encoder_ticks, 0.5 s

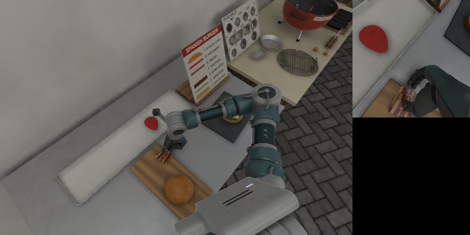R joints 94 60 -108 121 79 -78 145, 437 -169 26, -3 55 -84, 14 -83 -55, 34, tips 15 22 124, 24 72 125, 6 71 125, -10 40 66, -21 39 60. Torso joints 676. Base. Camera 127 94 878, 40 -40 -83, -66 -75 4
3113,2734,825,3426,2949,1156,3696,34,15,22,124,24,72,125,6,71,125,-10,40,66,-21,39,60,676,0,0,2048

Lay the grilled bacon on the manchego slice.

3111,2719,829,3431,2950,1153,3715,35,15,22,124,24,72,125,6,72,126,-11,40,66,-21,39,60,676,0,0,2048
